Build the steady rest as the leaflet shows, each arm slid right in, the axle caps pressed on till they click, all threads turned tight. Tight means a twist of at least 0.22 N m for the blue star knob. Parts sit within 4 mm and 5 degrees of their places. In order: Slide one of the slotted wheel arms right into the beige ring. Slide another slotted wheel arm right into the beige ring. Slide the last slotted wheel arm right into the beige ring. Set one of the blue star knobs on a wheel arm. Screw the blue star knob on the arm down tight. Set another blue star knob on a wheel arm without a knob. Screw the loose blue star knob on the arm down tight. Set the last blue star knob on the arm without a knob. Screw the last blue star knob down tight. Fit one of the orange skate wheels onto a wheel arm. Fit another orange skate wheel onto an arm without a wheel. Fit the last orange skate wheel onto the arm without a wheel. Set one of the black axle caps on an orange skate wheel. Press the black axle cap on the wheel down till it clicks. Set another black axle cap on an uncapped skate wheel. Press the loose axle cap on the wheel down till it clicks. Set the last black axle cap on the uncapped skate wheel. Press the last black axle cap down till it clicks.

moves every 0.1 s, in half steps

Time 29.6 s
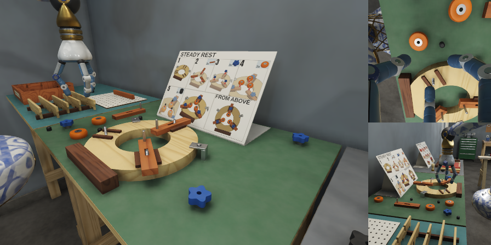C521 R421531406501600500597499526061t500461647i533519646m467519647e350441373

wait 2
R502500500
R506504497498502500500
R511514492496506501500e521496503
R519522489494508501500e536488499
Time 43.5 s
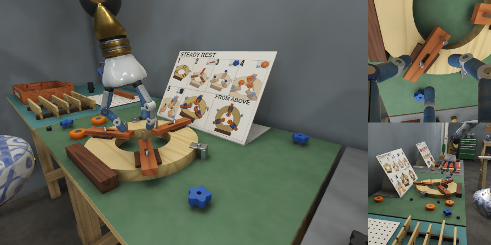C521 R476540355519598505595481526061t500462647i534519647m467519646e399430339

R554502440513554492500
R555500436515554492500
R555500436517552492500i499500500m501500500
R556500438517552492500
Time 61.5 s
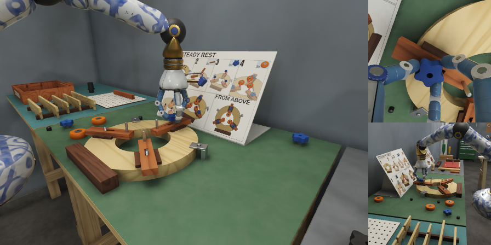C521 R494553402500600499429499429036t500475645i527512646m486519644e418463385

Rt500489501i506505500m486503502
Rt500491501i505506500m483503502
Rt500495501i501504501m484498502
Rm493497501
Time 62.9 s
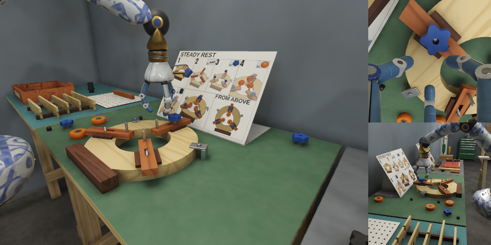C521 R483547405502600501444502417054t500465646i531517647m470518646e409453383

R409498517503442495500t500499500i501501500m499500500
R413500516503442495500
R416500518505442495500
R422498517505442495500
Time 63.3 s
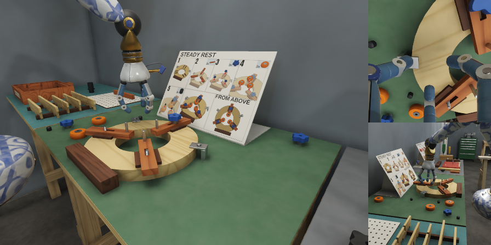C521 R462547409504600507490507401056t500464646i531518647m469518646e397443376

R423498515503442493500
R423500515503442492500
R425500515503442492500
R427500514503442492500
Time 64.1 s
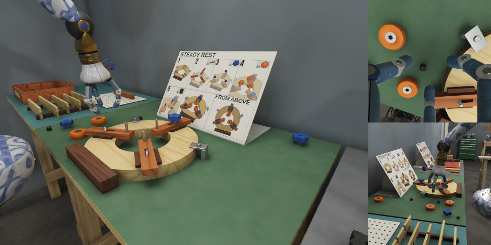C521 R430547417508598516570506429057t500463646i531518647m468518646e384432361

R427500514502444488500i501500500
R423498515502444488500
R421498515502444488500
R419500516502444486500
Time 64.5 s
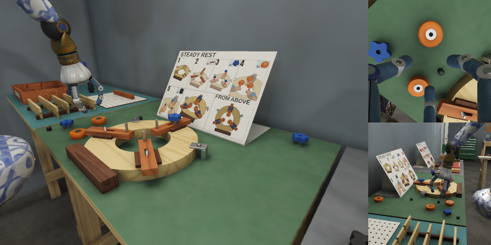C521 R414547420510597521593498465058t500463646i532518647m468518646e380429355

R415502516502444486500t500499500
R414508518500444486500
R418518518500448486500
R444530516501460490500
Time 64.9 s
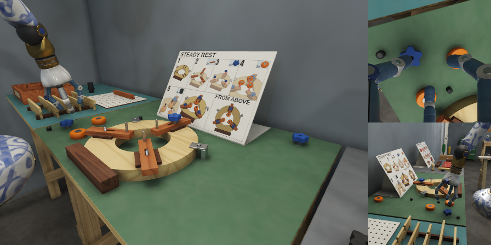C521 R396549425511596526599487503058t500463646i532518647m468518646e375429354

R469536512501472494500
R491524505499484496500
R498508500
hold
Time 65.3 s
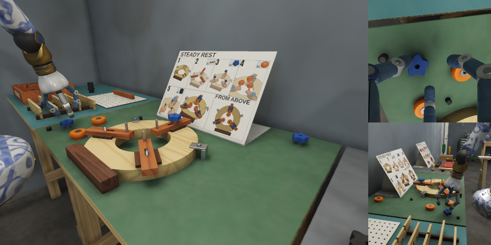C521 R394554426511596526598485513058t500462646i532518647m468518646e374430358

hold
hold
hold
R498516502500500502500
R497532507501500504500
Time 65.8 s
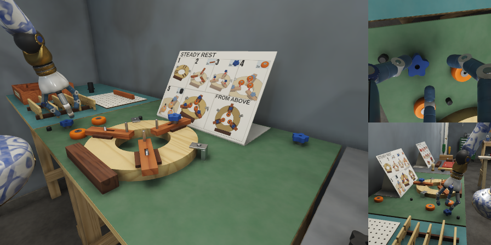C521 R394555426511596527598485513058t500462646i532518647m468518646e374431359

R499538506
R501534504t500502500i499500500m501499500
R500522502i495498499m504498499
R500510500i498499500m502499500
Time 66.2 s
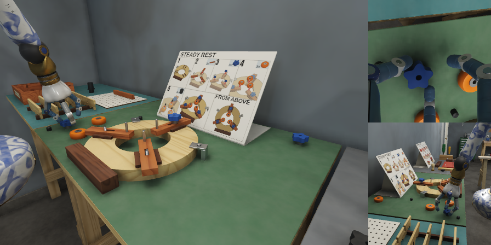C521 R394562427510596526598486513056t500464646i531518647m469518646e376433366

R500502498i498499499
R499500496t500504499i496497499m504498499
Rt500504500i497498500m503498500
R499500496
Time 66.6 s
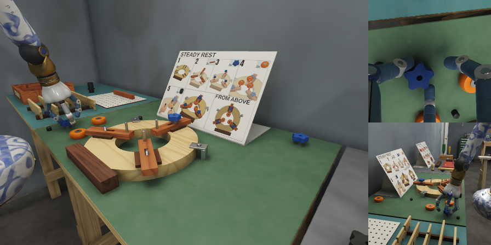C521 R393562426510596527598486513048t500467646i527516646m472516646e376433366

Rt500501500i498499500m502499500
Rt500503500i495497499m505497499
Ri497498500m503498500
Rt500503501i497499501m499500501
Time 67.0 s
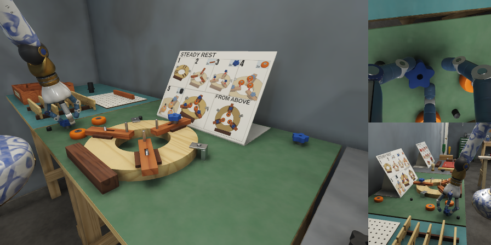C521 R393562426510596527598486513044t500469646i525514646m474515646e376433366

Rt500501500i499500500m501499500
Rt500503499i496498499m505496498
Ri497498498
Rt500505499i496497499m507495498
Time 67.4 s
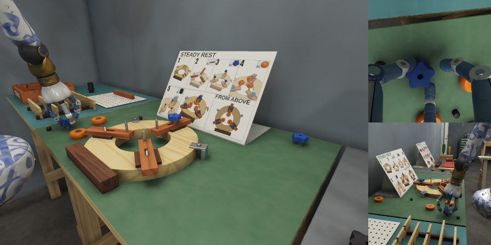C521 R393562426510596527598486513040t500470646i521512645m475515646e376433366

Rm505496499
hold
Rm504495499
R500496500
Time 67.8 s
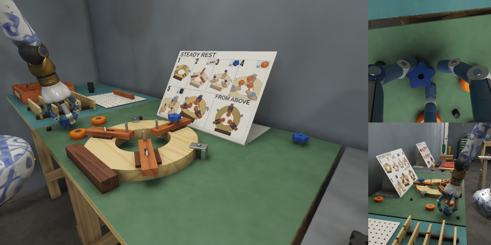C521 R393562426510596527598486513037t500470647i519510645m476516646e376433366

R502476498500502500500
R507450493500504500500
R523428479500510500500
R542422466498516502500m504494498
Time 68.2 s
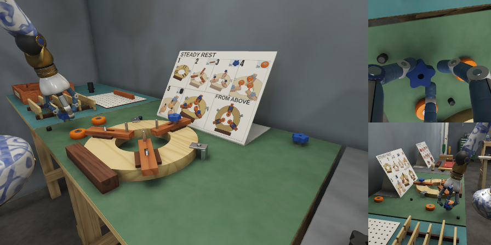C521 R396553424511596527599486510037t500470647i519510645m476516647e375430357

R559434449498522502500
R574452439496524503500
R581470432496526501500
R585484431496526501500
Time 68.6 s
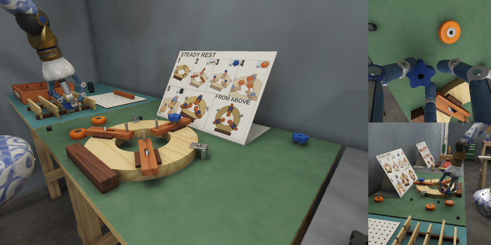C521 R410542412513596524599489493037t500470647i519510645m476516646e378426341

R585494429498528500500
R585498429498528500500
R587500427498528500500m503493498
R587502427498530500500
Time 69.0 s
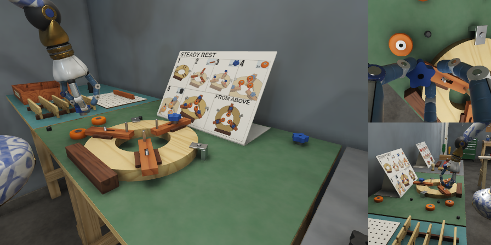C521 R428541396516597520596490474037t500470647i519510645m476515646e380426336

R587502429498530500500
R587502429498530498500
R587502429498530498500
R587500429498530498500
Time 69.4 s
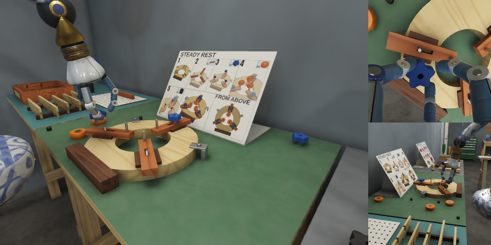C521 R446541381519597516588490454037t500470647i519510645m476515647e382426337

R587500429500528498500
R589500429500528498500
R589500429500526498500
R587502429499526496500
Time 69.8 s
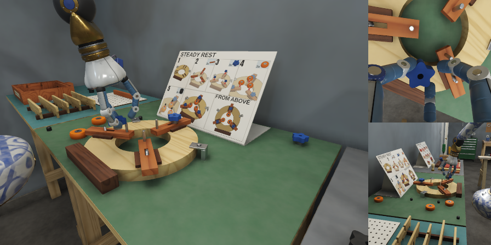C521 R462541367522597512578490439037t500470647i519510645m475515647e389428343

R587504429499524496500
R581508432499522496500
R560522451502518498500
R536534471502512498500
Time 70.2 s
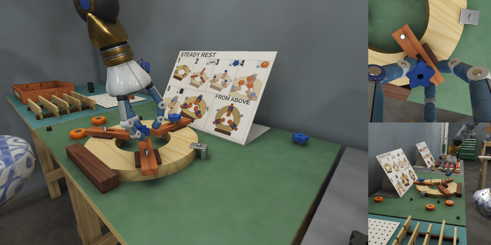C521 R479542352525597508567489426037t500470647i519510645m475515647e400432349

R516524488
R503508495
hold
R500500500
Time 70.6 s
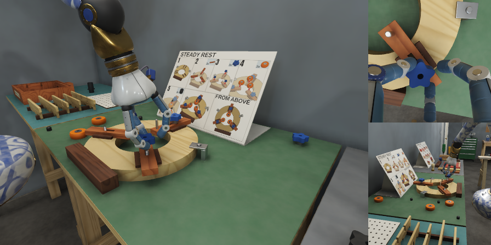C521 R482547350526596508564489424037t500470647i519510645m475515647e404433350

R500500502498500498500
R502502500496500499500
R504504497494500501500
R504508497
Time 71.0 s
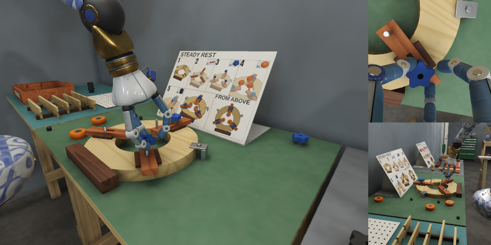C521 R483547349526596505564487424037t500470647i519510645m475515647e404434351

R500510500
R498512500
R500512500
hold
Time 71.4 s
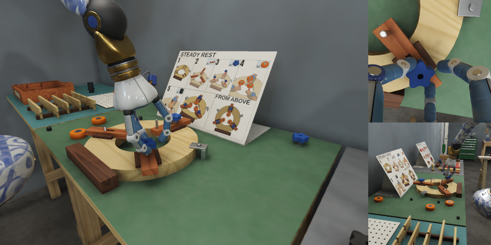C521 R483550349526597505564487424037t500470647i519510645m475515646e406434352

hold
Rt500503499m503495499
Rt500501500m501498500
Rt500499500m499500500
R500502500t500498500i501501500m499500500
Rt500498500i502501500m498501500
Rt500497500i503502500m498501500
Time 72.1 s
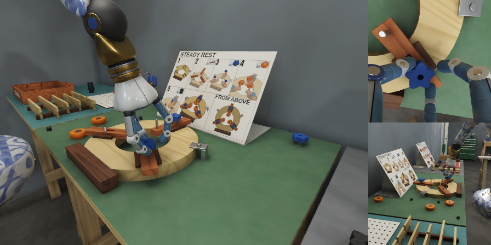C521 R483550349526597505564487424039t500469647i519511645m474516647e406434352

Rt500494500i508504501m495502500
Rt500494500i510506501m495502500
Rt500497500
Ri506504501
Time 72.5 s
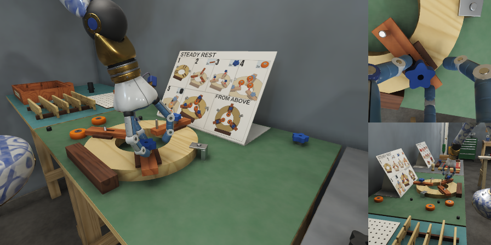C521 R483550349526597505564487424052t500463647i527515646m470518647e406434352

R500498500500502500500t500501500
R498498500501512506500t500501500
R496500501502524514500i501501500e506512529
R494500503503536518500
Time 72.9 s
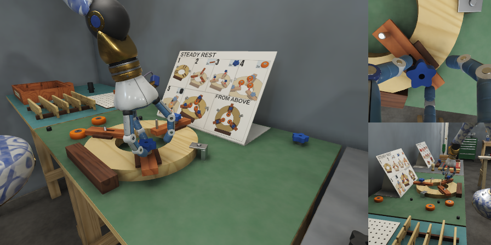C521 R482550349522598503558490419056t500464647i531518646m469518647e406436355

R492500503503542522500
R492498501501546522500
R494500501499544522500t500499500i501500500
R494500501499540520500
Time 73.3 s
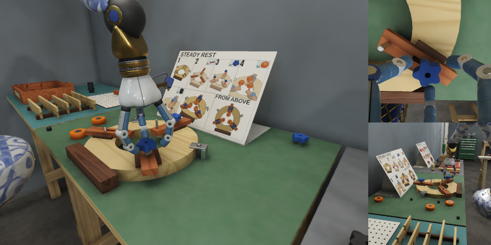C521 R481550350510600500533497406057t500464647i531518646m469518647e410440362

R496500501498532514500
R498498500497518508500
hold
hold
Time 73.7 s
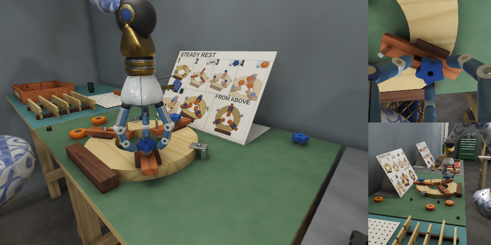C521 R480550350500600498515498401057t500463647i532518646m469518647e412442365

hold
R501502490502498498500
R499502480
R501500478
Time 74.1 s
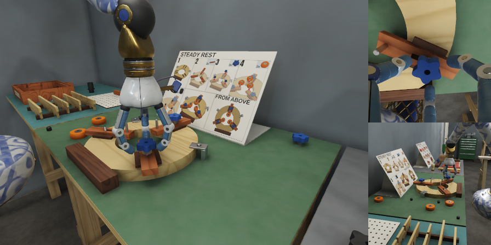C521 R479550348501600499515499401057t500463647i532518646m469518647e412442364

R507500481502500500500
R524500484
R540500484
R540500468t500503499
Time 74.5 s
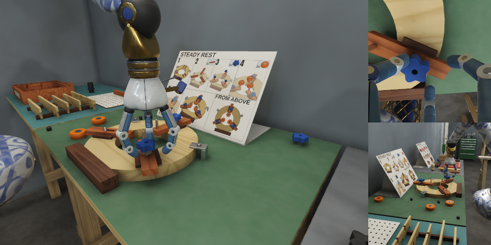C521 R484550344501600500516500401060t500459647i532518646m469518647e416444363

R523500450t500505499
R490500447
R461500455t500507499
R445500484
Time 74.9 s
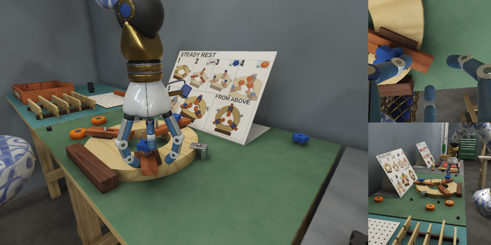C521 R483550335501600500515500401057t500464646i532518646m469518647e418443359

R443500512
R463500540
R488500554t500497501
R518502552t500495501
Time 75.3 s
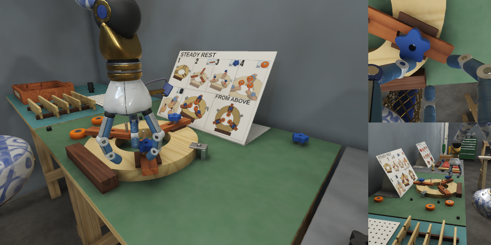C521 R475550340501600500515499401053t500470645i532518646m469518647e411439359

R540502541t500493501
R561502516t500492501
R557502486
R539498460
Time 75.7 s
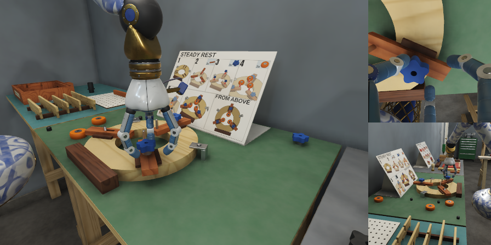C521 R484550344500600499516499401060t500459647i532518646m469518647e417444362

R519498449t500502500
R487500449t500505500
R458502458t500508500
R439502486t500506500e463476495
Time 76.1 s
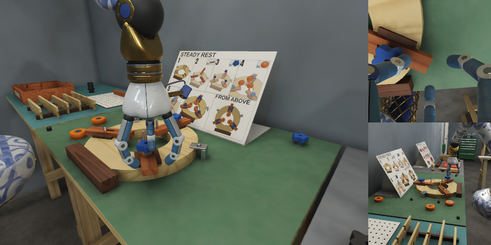C521 R485550335501600500515500401059t500461647i532518646m469518647e418443358

R444500520t500503500e456478506
R468500545e466488517
R493500553t500498500
R521502548t500496500
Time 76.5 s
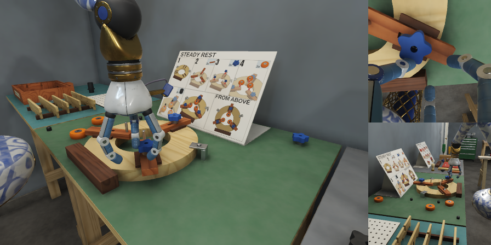C521 R475550341501600500515499401053t500470646i532518646m469518647e411440361

R546500536t500493501
R560502510t500495501
R554502482t500498500
R534500457
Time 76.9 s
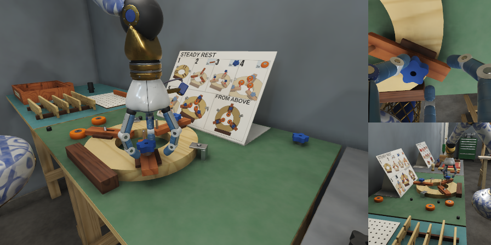C521 R483551345500600499516499401059t500460647i532518646m469518647e417445363

R514498445t500503500
R482500448t500506499
R454500460t500510499
R436500491t500507499
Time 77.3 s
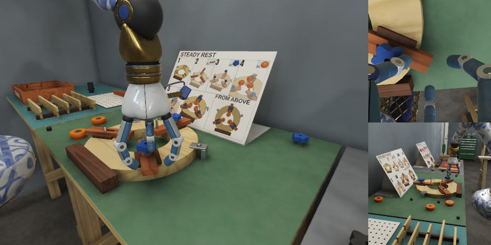C521 R483551334501600500514500401057t500463646i532518646m469518647e417443359

R447500524t500503500
R472502546
R500502555t500497501
R527502547t500495501
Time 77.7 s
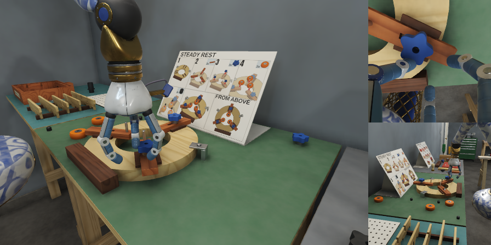C521 R475551341501600500515499401052t500470645i532518646m469518647e411440360

R551500531t500492502
R559502504t500496501
R551500475t500499500
R532498453
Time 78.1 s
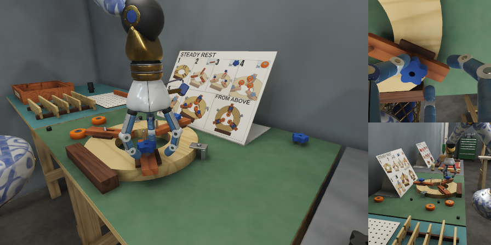C521 R485551343500600499516499401060t500459648i532518646m469518647e417445363

R510500444t500503499
R477502451t500507499
R447502465t500509498
R439500501t500504499
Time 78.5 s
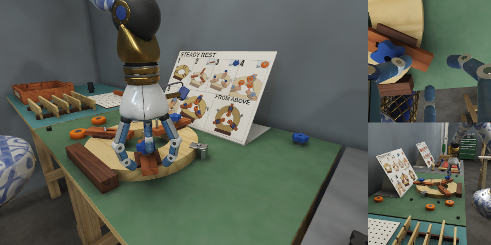C521 R482551334501600500515500401057t500464646i532518646m469518647e417443358

R452500529
R479500549
R504500554t500496501
R530500542
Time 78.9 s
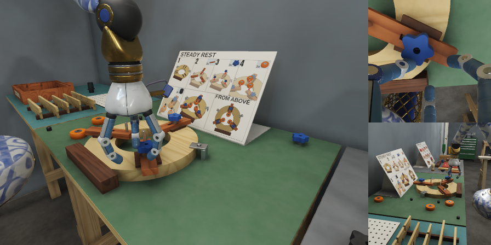C521 R475551342501600499516499401053t500470645i532518646m469518647e411440360

R550500527t500492502
R541502518t500496501
R519502518i498499500m501499500
R500502516t500506499i494497499m507496498
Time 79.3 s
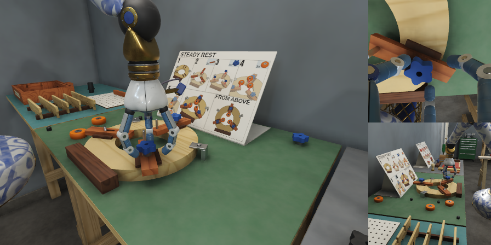C521 R482551347501600499516499401059t500461647i532518646m469518647e415444363

R492504511t500512497i486493496m514492495
R487504506t500518495i480489493m521488492
R487504506t500501500i502501501m497501501
R493504505t500495502
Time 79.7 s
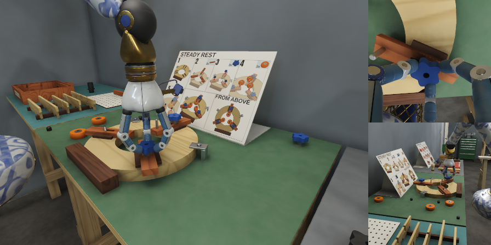C521 R480552349501600499515499401033t500474644i521512644m481512643e413443364

Rt500492503i510505503m487505504
Rt500496502
Rt500501501i498499501m501499501
Rt500508500i491495500m509495500
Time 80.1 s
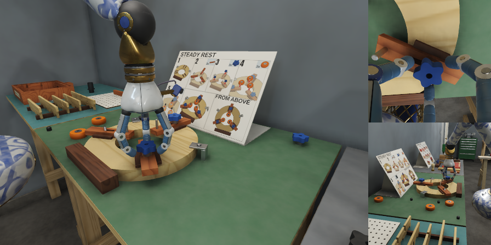C521 R480553349501600500515499401052t500466647i530517647m470517647e413443364

Rt500503499i497499499m504499499
Rt500510497i489494496m511494496
Rt500504500i499500500m503499500
Ri501500501m503498501
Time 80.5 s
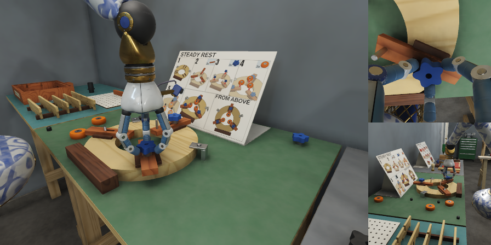C521 R480553349501600500515499401037t500474646i524514646m478513645e413443364

Rt500501500i496497499m503498499
Rt500509496i485491493m513492494
Rt500514493i478487489m519488489
Rt500511495i483490492m515491492
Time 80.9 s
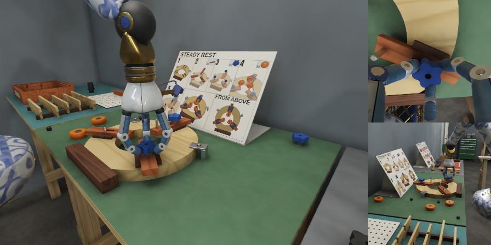C521 R480553349501600500515499401032t500477645i522512645m481513645e413443364

R498498500500506500500t500512495i483490492m516489492
R496498503500532500500t500513494i481490490m513488492e497506519
R496498503498560502500t500515494i479489489m515486491
R496498503498574502500
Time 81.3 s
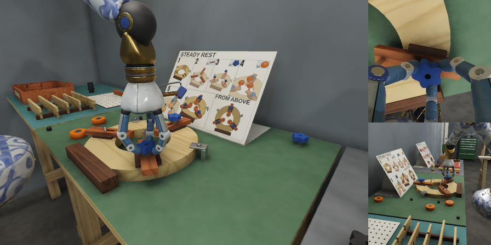C521 R480553349501600499486499401030t500477645i522512645m483514644e413444367

R496498503500578502500t500514494m514485491
R498498502500578502500i478489488
R499500504498578502500
R499500504498580502500m513483490
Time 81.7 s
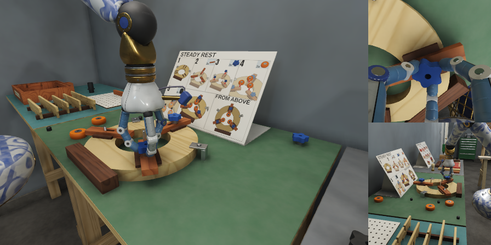C521 R479553349500600498435499424030t500477645i523511645m485515644e413448373

R501500504500580502500
R503500504500580502500i476491488m510481491
R503498504498574502500e501526532
R502500502498548500500i474494488m507479491
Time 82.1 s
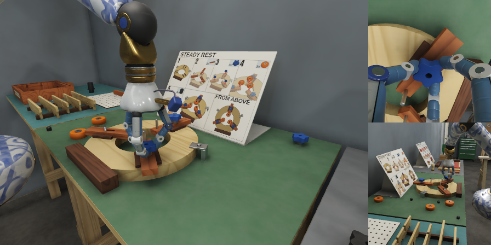C521 R479552349499600498406499466030t500477645i525509645m488516644e413452379

R504500501500522500500i473495488m505477492
hold
Rt501514494i471497488m503475492
Rt501510495i479494491m504482494
Rt500504499i492499498m502495499
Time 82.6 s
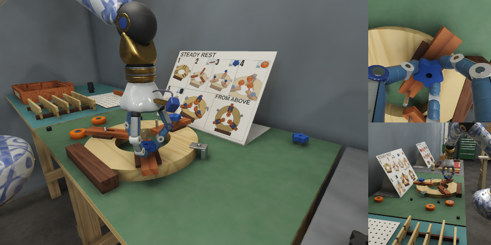C521 R479552349499600499405499469031t500477645i526509645m488516644e413453380

Rt500499500i501500500m499500500
Rt500499500i501501500m499500500
Rt500497500m497499500
Rt500497500i500501500m496499500
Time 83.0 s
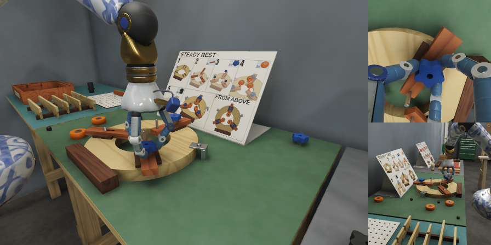C521 R479552349499600499404499470036t500475645i528510646m488520644e413453380

Rt500494500i504503500m491501501
Rt500491501i505506501m486503502
Ri503506500m480499502
Ri500504501m482499502
